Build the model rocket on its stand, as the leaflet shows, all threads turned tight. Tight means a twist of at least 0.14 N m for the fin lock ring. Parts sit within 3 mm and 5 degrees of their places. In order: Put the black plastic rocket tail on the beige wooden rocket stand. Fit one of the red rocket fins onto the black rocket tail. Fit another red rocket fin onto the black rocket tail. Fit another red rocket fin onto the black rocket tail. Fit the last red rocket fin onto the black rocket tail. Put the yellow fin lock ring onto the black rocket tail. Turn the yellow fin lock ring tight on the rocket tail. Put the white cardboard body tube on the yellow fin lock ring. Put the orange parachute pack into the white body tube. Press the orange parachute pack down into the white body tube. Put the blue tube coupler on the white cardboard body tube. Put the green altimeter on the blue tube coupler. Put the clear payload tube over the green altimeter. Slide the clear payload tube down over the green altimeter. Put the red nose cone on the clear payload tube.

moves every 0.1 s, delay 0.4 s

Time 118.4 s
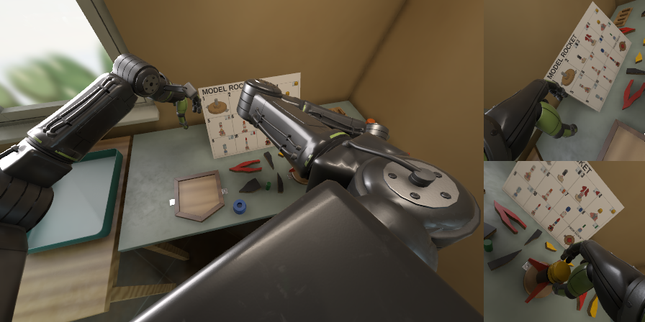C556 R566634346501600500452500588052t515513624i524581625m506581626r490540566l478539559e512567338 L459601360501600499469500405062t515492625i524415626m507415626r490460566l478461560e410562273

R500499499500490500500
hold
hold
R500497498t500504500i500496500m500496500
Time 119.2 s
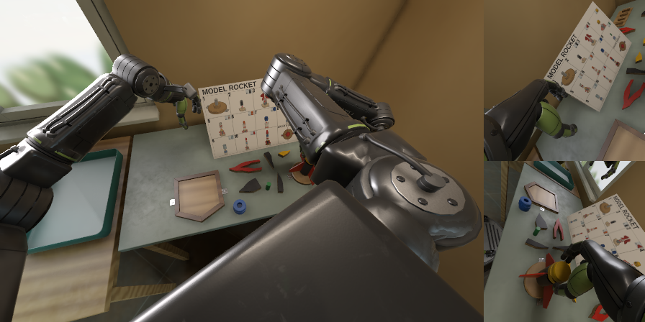C556 R566634346500600500404500528052t515513624i524581625m506581626r490540566l478539559e524558344 L459601360501600499469500405062t515492625i524415626m507415626r490460566l478461560e410562273

Rt500499500i500495500m500494500
Rt500503499i500499500m500498499
Rt501513498i499496499m500495498r500500498l501500499
Rt501522495i499493498m500492497r500500497l501500497
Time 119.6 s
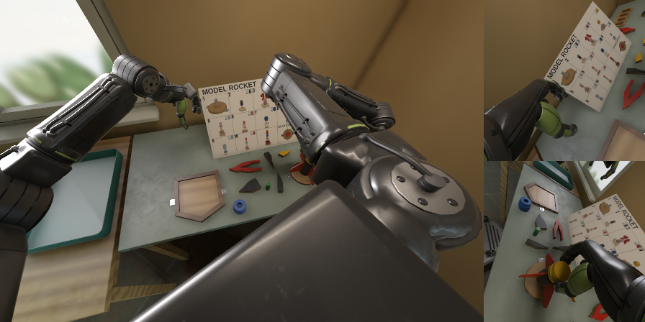C556 R566634346500600500404500528041t515518625i524574625m506575626r490540566l478539559e524557344 L459601360501600499469500405062t515492625i524415626m507415626r490460566l478461560e410562273

Rt501523495i499491498m499490497r500500497
R500498498501500500500i499489498m499488496r500500497l501500498
R500498498501503500500r500500497l501500498
R500498499500516500500r500500497l500500498
R500498499500530500500t502521495r500500497l500500498
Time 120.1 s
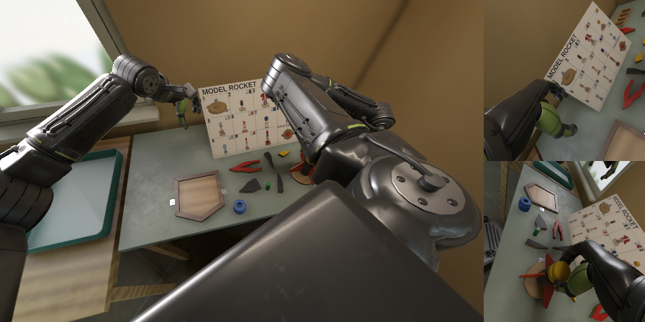C556 R566634346500600500404500528037t515520624i524572625m507573625r490540564l479539558e524557344 L459601360501600499469500405062t515492625i524415626m507415626r490460566l478461560e410562273

R500498499500542500500e498478501
R500498499500549500500r500501497l500501498
R500498499500552499500e490472497
R500498499500552499500
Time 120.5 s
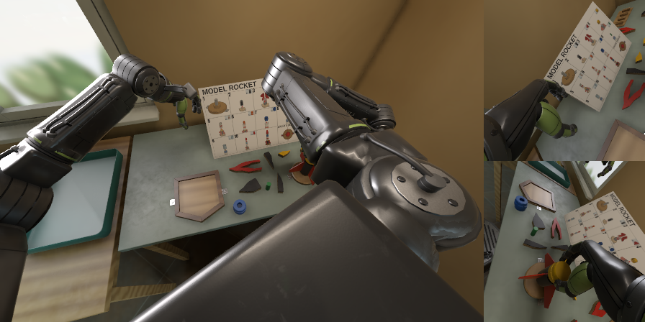C556 R566634346500600500407500537036t515521624i524572625m506573625r490540561l479540555e524556344 L459601360501600499469500405062t515492625i524415626m507415626r490460566l478461560e410562273

R500498499500552500500r500501499l500501499e481471492
R500498499500553500500e478468489
R500498499500553499500
R500498499500552499500r499501499e472470482
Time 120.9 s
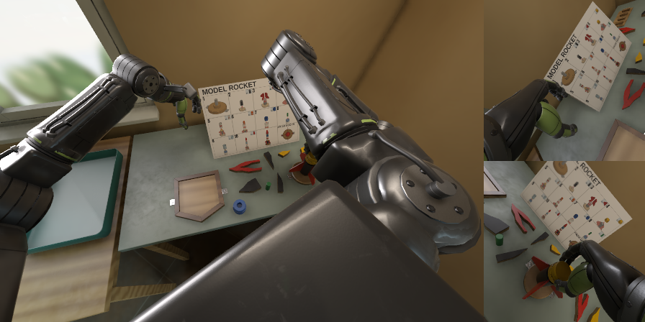C556 R566634346500600501454499589036t515521624i524572625m506573625r490541557l478540552e523546344 L459601360501600499469500405062t515492625i524415626m507415626r490460566l478461560e410562273

R500498499500552499500
R501498499499552500500
R501498499499553500500
R501498499500553499500
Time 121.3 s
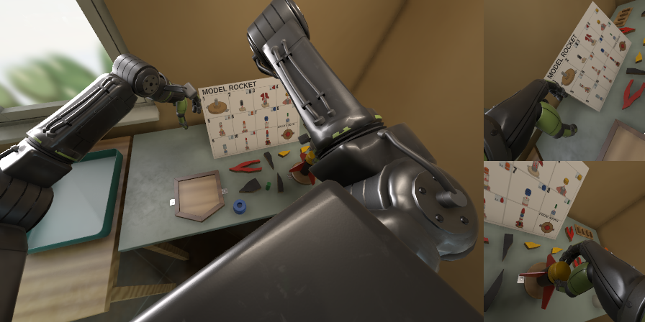C556 R567634346500600501531499595036t515521624i524571625m506573625r490541557l478541551e514534339 L459601360501600499469500405062t515492625i524415626m507415626r490460566l478461560e410562273

R499498499500553500500
R498498499500552501500e491509497
R500498498499552501500e506508507
R501498498499552500500
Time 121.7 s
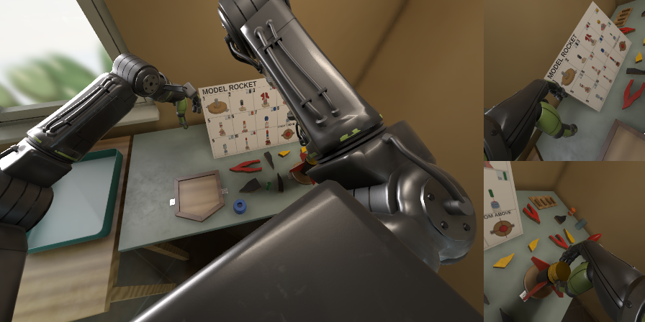C556 R567634346500600500589500545036t515521624i524571625m506573625r490542556l478541551e503525332 L459601360501600499469500405062t515492625i524415626m507415626r490460566l478461560e411562273

R501498499499552500500
R500498498500552500500e528511519
R500498498500553501500
R500498498500553501500
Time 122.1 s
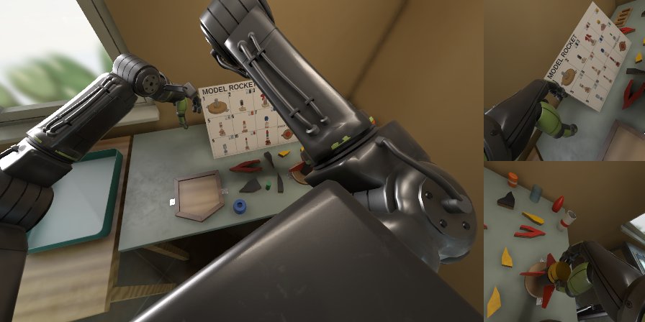C556 R567634346500600501595500467036t515521624i524572625m506573625r490542556l478541551e499528330 L459601360501600499469500405062t515492625i524415626m507415626r490460566l478461560e411562273

R500498498500552501500
R500499498501552500500
R499499498501552500500
R499498499501553501500e542496508
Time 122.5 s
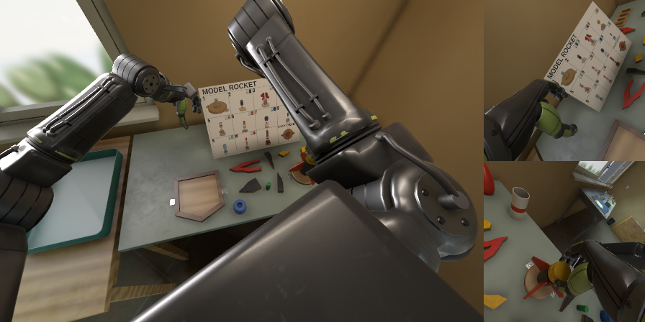C556 R567634345501600500543500410036t515521624i524571625m506573625r490542556l478541551e510532337 L459601360501600499469500405062t515492625i524415626m507415626r490460566l478461560e411562273

R500498499501553501500
R500499499501552500500
R499499499501552500500
R499498499501551500500
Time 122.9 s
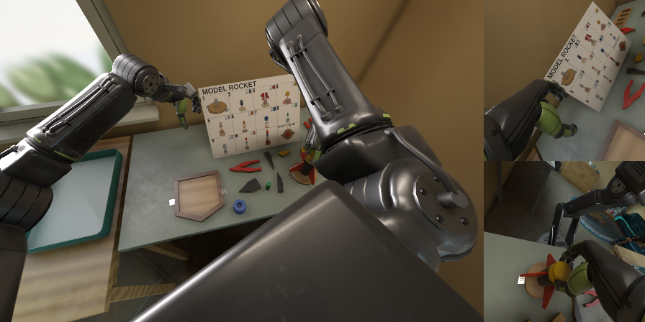C556 R566634345501600499466500406036t515521624i524571625m506572625r490542556l478541551e526534343 L459600360501600499469500405062t515492625i524415626m507415626r490460566l478461560e410562273

R500498499500546500500
R500498499500537500500
R500498499501521499500
R500498499501507499500
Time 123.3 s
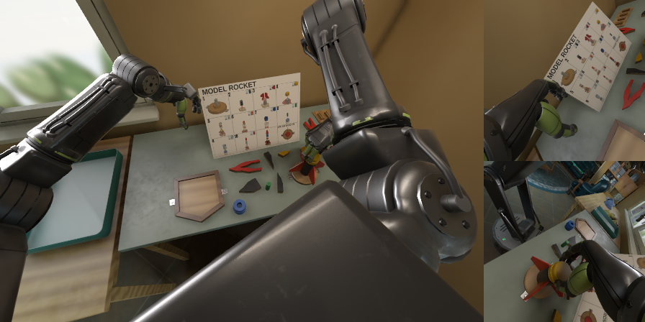C556 R566634346500600500409500459036t515521624i524571625m506572625r490542556l478541551e541531344 L459601360501600499469500405062t515492625i524415626m507415626r490460566l478461560e410562273

hold
hold
Rt502516497i499492498m500492498r500501500
Rt501505499i500497499m500497499
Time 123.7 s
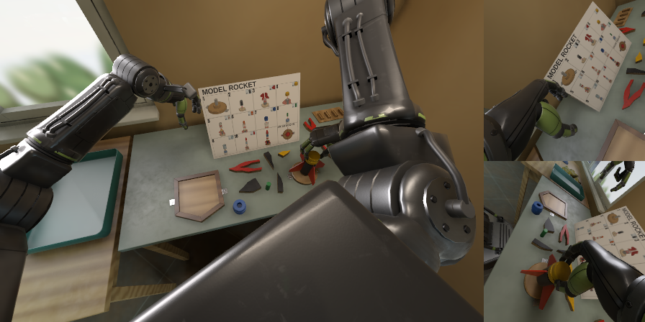C556 R566634346500600499401500512036t515521624i524571625m506572625r490542556l478541551e547527343 L459601360501600499469500405062t515492625i524415626m507415626r490460566l478461560e410562273

Rt500499500i500501500m500501500r500499500
Rt500497500i500503500m500503500r500499500
Rt500496500i500505500m500505500
R499499498t500494500i500508500m500507500r500500503l500499501
Ri500506500m500504500r500499504l501498505
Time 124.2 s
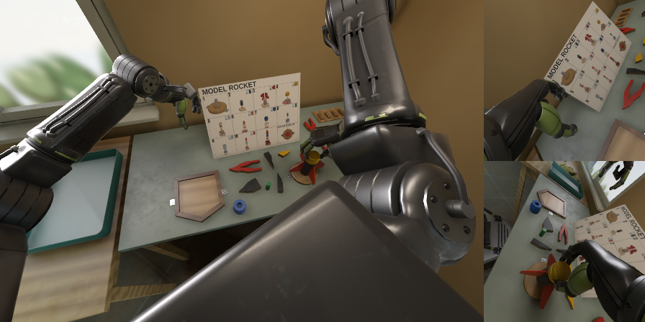C556 R566634346500600500401500513037t515520624i524572625m506573625r490543556l478541551e548527343 L459601360501600499469500405062t515492625i524415626m507415626r490460566l478461560e410562273

Rt500498500i500503500r500499507
R500498498500497500500
R500498498500485500500r500500504l500500502
R500499499500471500500l500500502
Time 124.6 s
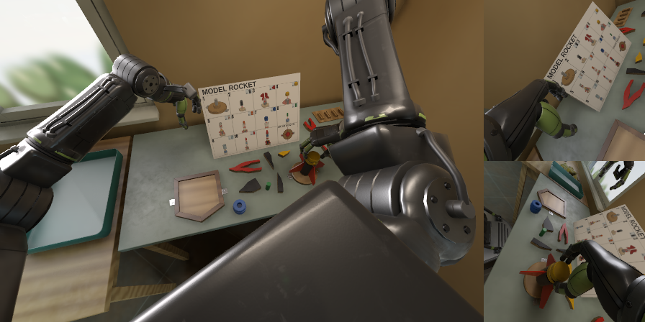C556 R566634346500600500401500513048t515515624i524578625m506579625r490541557l478541552e547527343 L459601360501600499469500405062t515492625i524415626m507415626r490460566l478461560e410562273

R499499499500459500500r500500502
R499499499500452500500l500500502
R500499498500449500500e475511502
R500499498500449499500
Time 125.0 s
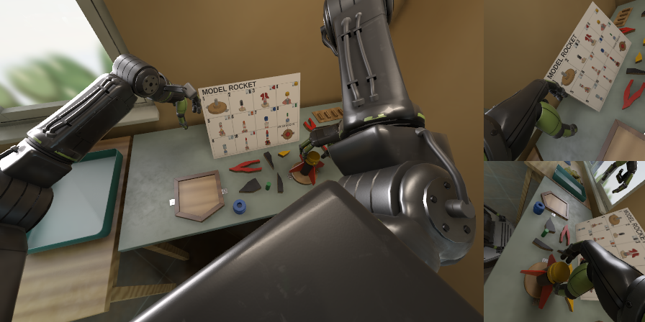C556 R566634346500600500400500503052t515513624i524581625m506580625r490540564l479539557e546527343 L459601360501600499469500405062t515492625i524415626m507415626r490460566l478461560e410562273

R500498498500450499500
R500498498500449500500l501500500
R501499499500449500500
R500499499500449499500e464500490
